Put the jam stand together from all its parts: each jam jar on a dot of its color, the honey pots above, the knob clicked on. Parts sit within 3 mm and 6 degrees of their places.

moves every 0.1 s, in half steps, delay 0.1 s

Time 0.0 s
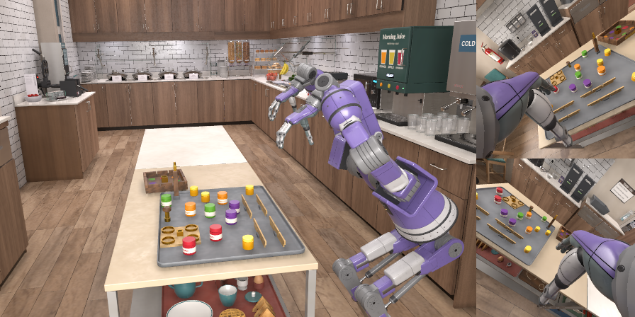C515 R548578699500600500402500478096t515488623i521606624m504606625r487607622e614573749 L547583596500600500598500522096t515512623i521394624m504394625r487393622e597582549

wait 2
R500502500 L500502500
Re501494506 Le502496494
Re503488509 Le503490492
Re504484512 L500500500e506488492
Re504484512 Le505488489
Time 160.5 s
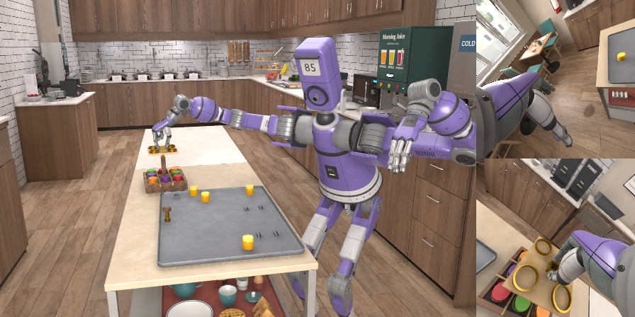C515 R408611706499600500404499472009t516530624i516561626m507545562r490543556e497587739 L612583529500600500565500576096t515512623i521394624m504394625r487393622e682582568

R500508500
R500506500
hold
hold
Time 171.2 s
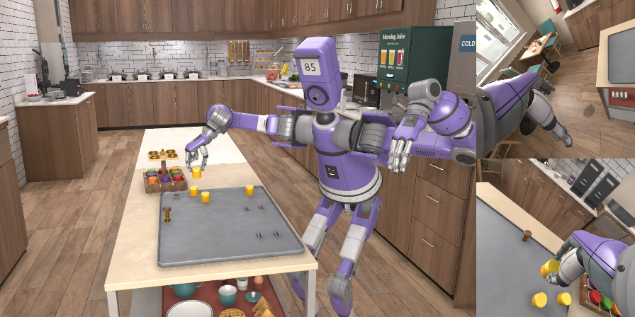C515 R450614644500600500403500475017t516525624i516569625m506545563r489543556e483582722 L612583529500600500565500576096t515512623i521394624m504394625r487393622e682582568

R448474595
R446474597500498500500
R448474598e540518551
R447474599e537518542
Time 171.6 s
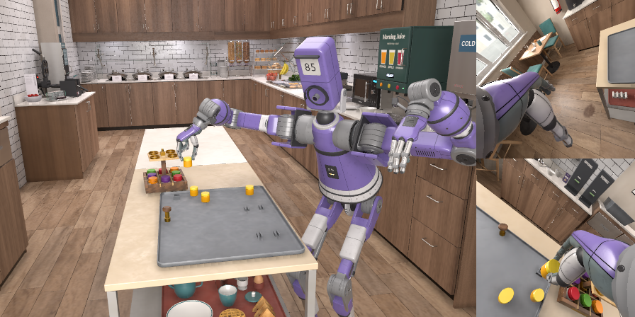C515 R440610662501600500403501474017t516525624i516569625m506545563r489543556e492585735 L612583529500600500565500576096t515512623i521394624m504394625r487393622e682582568

R448474595e532516531
R446474597e526510525
R449476596502498501500e522510517
R450478594e514508512
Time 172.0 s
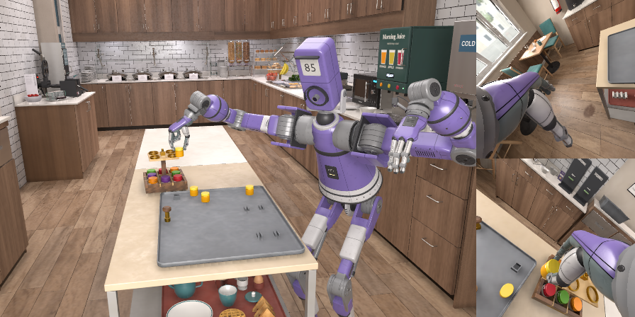C515 R429604682500600500404500473017t516525624i516569625m506545563r489543556e498588740 L612583529500600500565500576096t515512623i521394624m504394625r487393622e682582568

R451484590e509506508
R459500574e508506506
R472514551
R486522527
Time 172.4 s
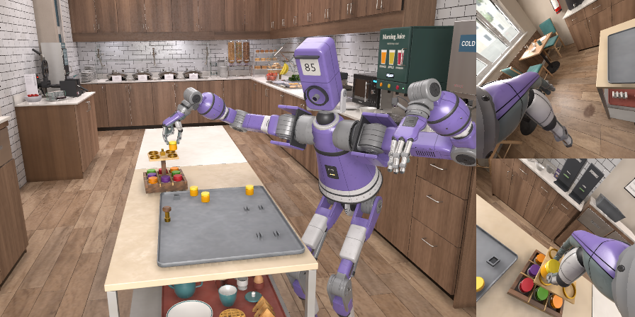C515 R421604699500600500404500473017t516525624i516569625m506545563r489543556e500589742 L612583529500600500565500576096t515512623i521394624m504394625r487393622e682582568

R497522508
R501514498
R499508497
hold
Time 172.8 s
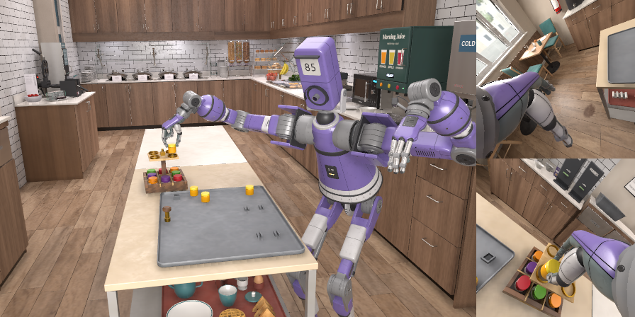C515 R420607699500600500404500473017t516525624i516569625m506545563r489543556e501590743 L612583529500600500565500576096t515512623i521394624m504394625r487393622e682582568

hold
hold
R500504500499500502500
R502510501496500502500
R501514503
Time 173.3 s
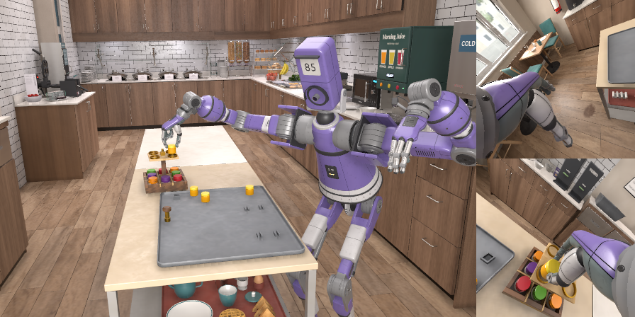C515 R420609699499600499404499473017t516525624i516569625m506545563r489543556e502590743 L612583529500600500565500576096t515512623i521394624m504394625r487393622e682582568

R502514501
R501512498
R500512500t502514497i501486497
Rt500505499i500495499
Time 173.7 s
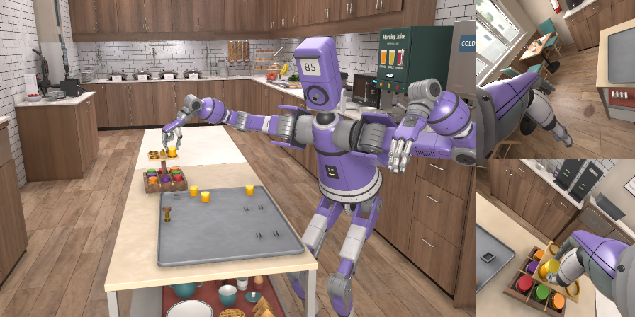C515 R420611699499600499404499473017t516525624i515569626m506545563r489543556e503590744 L612583529500600500565500576096t515512623i521394624m504394625r487393622e682582568

R500504500t500499500i500501500
Rt500499500i501501500
Rt500498500i501502500
Rt500498500i500502500
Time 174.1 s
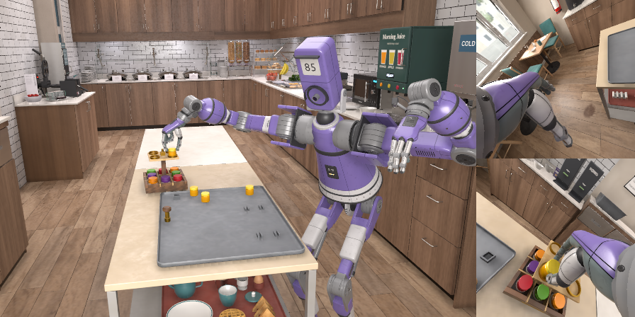C515 R420611699499600499404499473021t516523624i516571626m506545563r489543556e503591744 L612583529500600500565500576096t515512623i521394624m504394625r487393622e682582568

Rt500495500i500504500m500499502r500499502
Rm500499505r500499505
Rm500500506r501497506
Rt499499500m500500506r501498507
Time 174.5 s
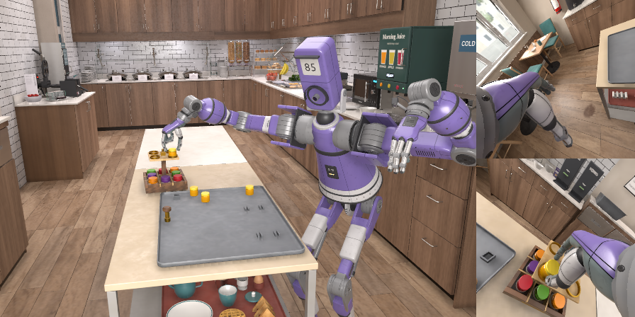C515 R420611699499600499404499473027t516518624i516575626m507545568r490541561e503591744 L612583529500600500565500576096t515512623i521394624m504394625r487393622e682582568

Rm500500506
Ri499500500m500499505r500500504
hold
R500494500
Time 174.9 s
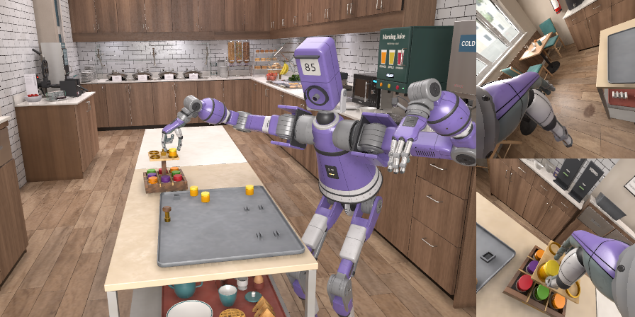C515 R420611699499600499404499473027t515518624i515575626m506544573r490540566e503591744 L612583529500600500565500576096t515512623i521394624m504394625r487393622e682582568

R500484500m500500501
R507472490
R516462480
R522458471
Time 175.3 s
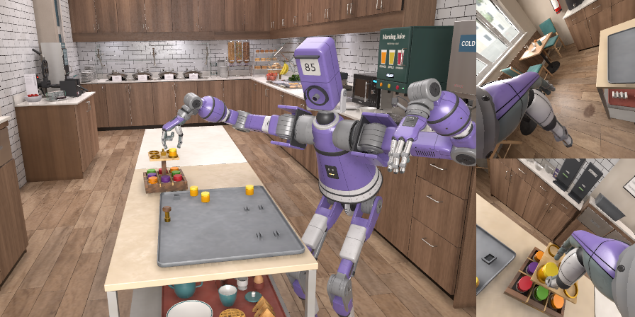C515 R423605697499600498404499473026t515518624i515575626m507544574r490540566e502590743 L612583529500600500565500576096t515512623i521394624m504394625r487393622e682582568

R527460468
R522468471
R514480483
R507490493
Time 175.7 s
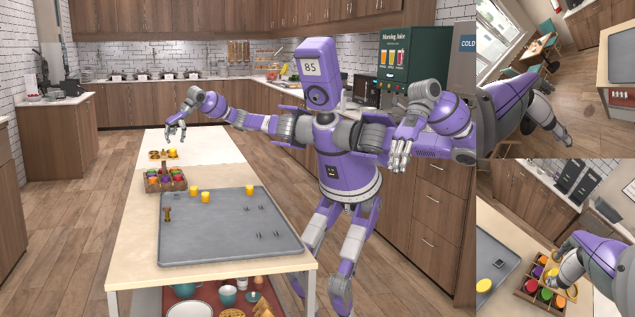C515 R427599692499600499404499473026t515518624i515575626m507544574r490540566e500588742 L612583529500600500565500576096t515512623i521394624m504394625r487393622e682582568

hold
hold
hold
B498497492
B494492477
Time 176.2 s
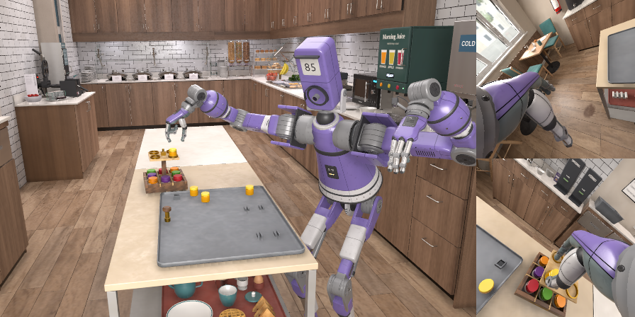C515 R427599693499600499404499474026t515518624i515575626m507544574r490540566e500588743 L612583529500600500565500576096t515512623i521394624m504394625r487393622e681582568

B489486459
B485481445
B483478437
R499500502 B483479439
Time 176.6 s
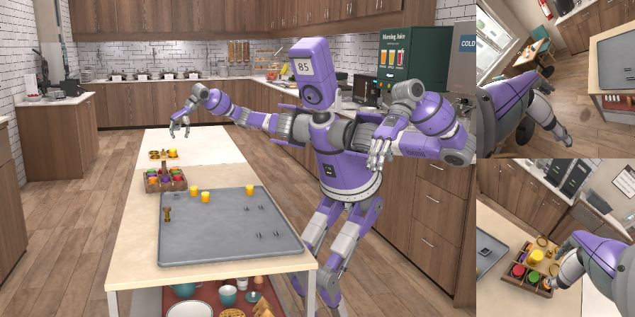C515 R431599727499600499401499488026t515518624i515575626m507544574r490540566e511588766 L589583539500600500576500566096t515512623i521394624m504394625r487393622e664582566

B485482447
B489487461
B495492478
hold
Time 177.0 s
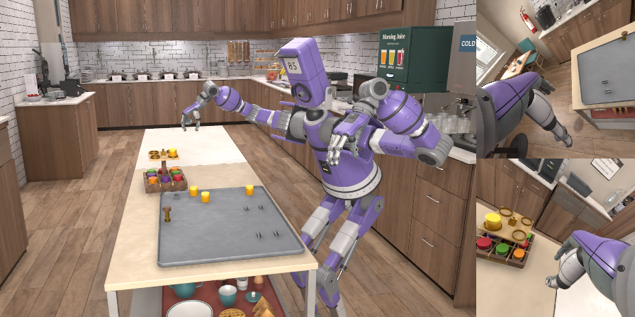C515 R438599754499600498400499500026t515518624i515575626m507544574r490540566e522588783 L574583548500600500583500556096t515512623i521394624m504394625r487393622e650582566

hold
hold
hold
hold
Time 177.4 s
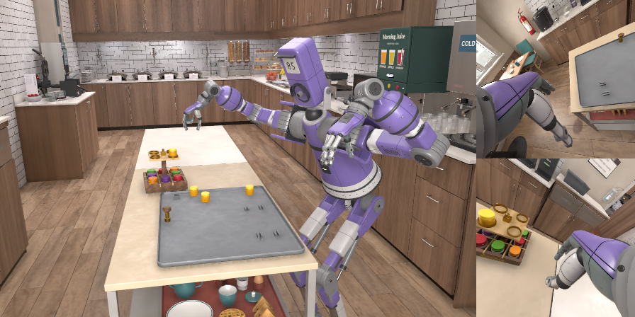C515 R438599754499600499400499500026t515518624i515575626m507544574r490540566e521588783 L573583548500600500583500556096t515512623i521394624m504394625r487393622e650582566

hold
hold
hold
R501500498
R501504491t500499500i500501500
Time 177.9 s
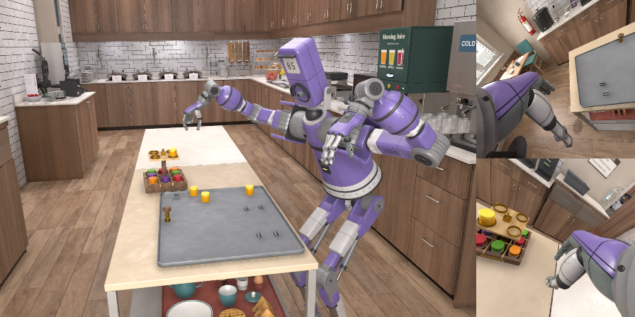C515 R438599755499600499400499500026t515518624i515575626m507544574r490540566e522588783 L573583548500600500583500556096t515512623i521394624m504394625r487393622e650582566

R502508479
R504514459
R506520438
R507528418500502500500
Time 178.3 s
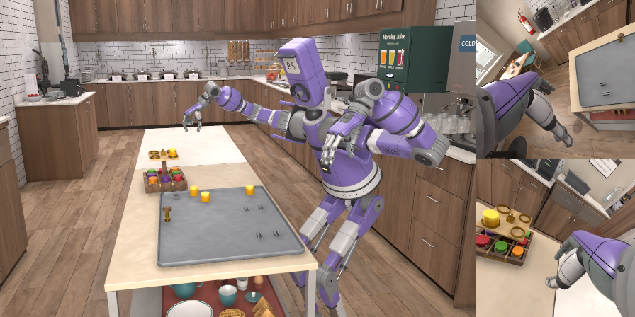C515 R439602747499600499400499500028t515517624i515576626m507544574r490540566e521587783 L573583548500600500583500556096t515512623i521394624m504394625r487393622e650582566

R510532403
R512536397
R510536396
R510536396501500498500
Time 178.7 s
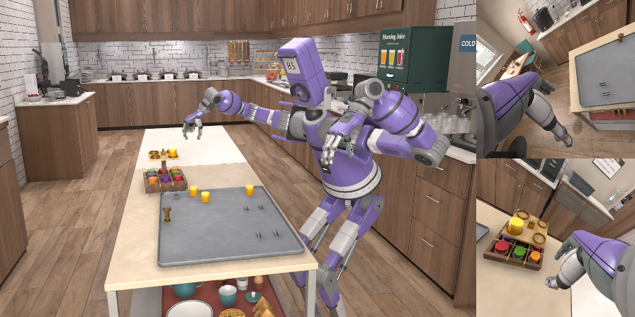C515 R441608728499600499400499501028t515517624i515576626m507544574r490540566e514585779 L573583548500600500583500556096t515512623i521394624m504394625r487393622e650582566

R513536393501502498500
R513536393
R510534396
R510536396
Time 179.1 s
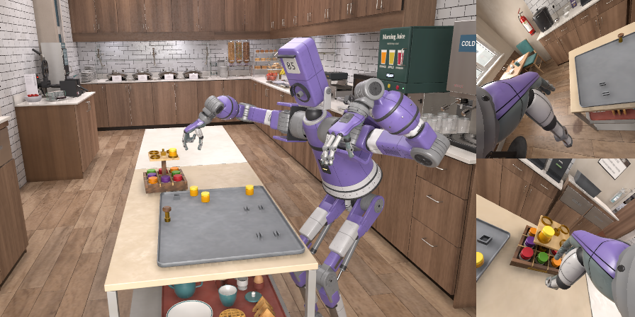C515 R443617703499600500400499502028t515517624i515576626m507544574r490540566e501583770 L573583548500600500583500556096t515512623i521394624m504394625r487393622e650582566

R510536396500502500500e438488434 Le498500499
R512536394
R510536396500502500500
R509548405
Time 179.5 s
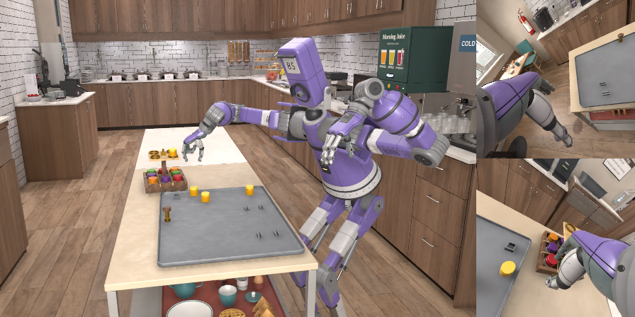C515 R446624681500600500400500504028t515517624i515576626m507544574r490540566e488582754 L573583548500600500583500556096t515512623i521394624m504394625r487393622e650582566

R509552416
R508554442
R504554469
R501542488
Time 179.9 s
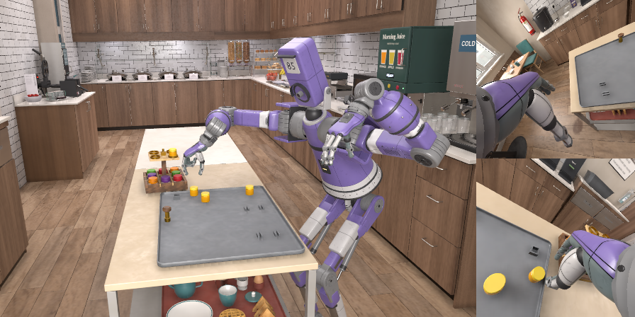C515 R447634668500600500400500504028t515517624i515576626m507544574r490540566e482585742 L573583548500600500583500556096t515512623i521394624m504394625r487393622e650582566

R499526497
R500514500
R500508500e500496500
hold
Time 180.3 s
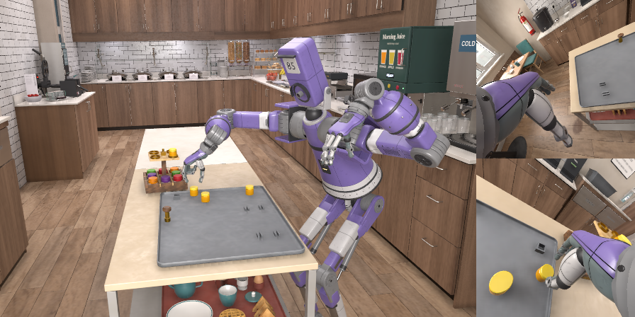C515 R447640668500600500400500504028t515517624i515576626m507544574r490540566e482586742 L573583548500600500583500556096t515512623i521394624m504394625r487393622e650582566

hold
hold
R500506500
R500514500
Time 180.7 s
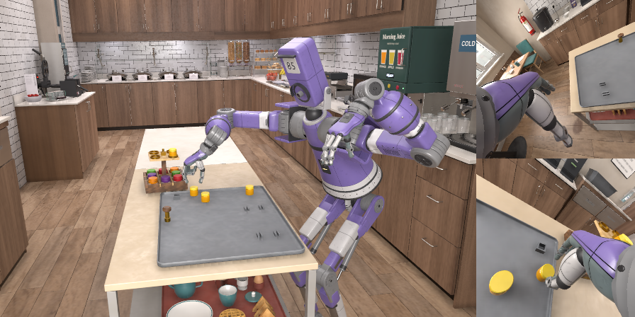C515 R447640667500600500400500504028t515517624i515576626m507544574r490540566e482586742 L573583548500600500583500556096t515512623i521394624m504394625r487393622e650582566

R500526500
R500534500t500503500i500496500
R500530500t500505500i500494500
R500520500t500505500i500494500
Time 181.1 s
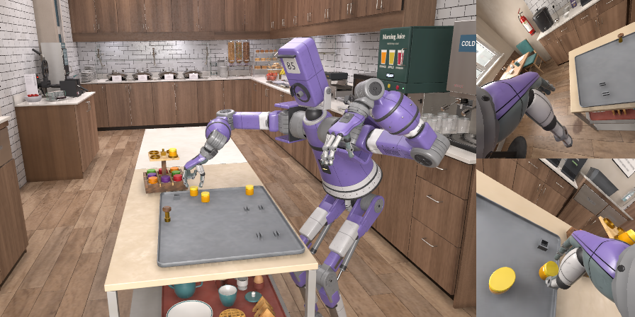C515 R447646667500600500400500504022t515521624i515572626m507544574r490540566e482588742 L573583548500600500583500556096t515512623i521394624m504394625r487393622e650582566

R500510500t500505500i500494500
Rt500504500i500493500
Rt500504500i500498500
Rt501504499i501494498
R500500500t501511497i502487496m500500497r500500498
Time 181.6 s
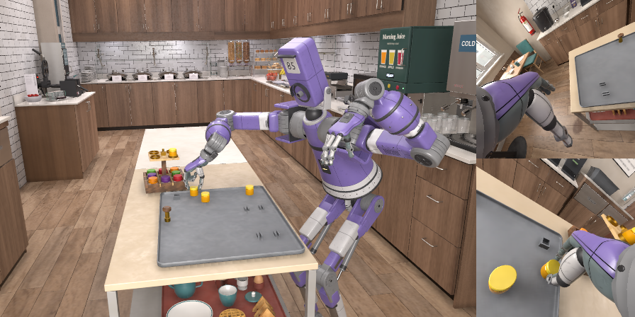C515 R447647667500600500400500504019t515523625i515570626m507544574r490540566e482589741 L573583548500600500583500556096t515512623i521394624m504394625r487393622e650582566

R500492500t502517495i503480494r500500497
R499478502t501519495m500500497
R497454501m500500497r500500497
R493434503m500500497r500500497
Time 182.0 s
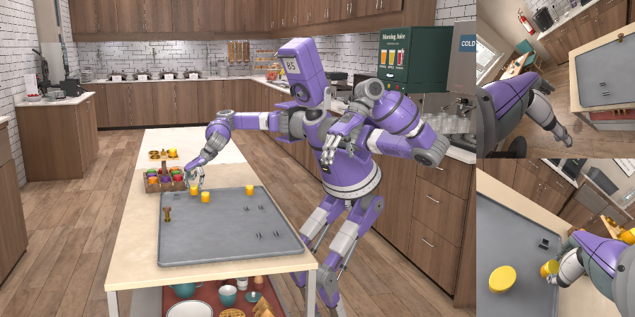C515 R447644668500600500400500504017t515524624i515568625m507544571r490540563e482587742 L573583548500600500583500556096t515512623i521394624m504394625r487393622e650582566

R487414505m500500497e502464504
R475400512m500500497r500500497
R457402521
R441416530m500500497r500501497
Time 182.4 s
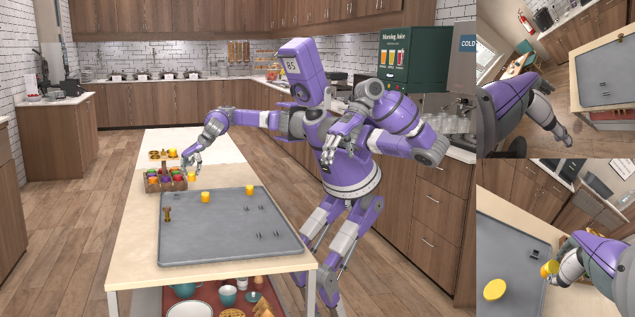C515 R441623670500600500400500504017t515524624i515568625m507544567r490540559e483580744 L573583548500600500583500556096t515512623i521394624m504394625r487393622e650582566

R425434536501498498500
R411446541m500500497r500501498
R410460550500498500500e503488502
R412460559499498502500e504486505
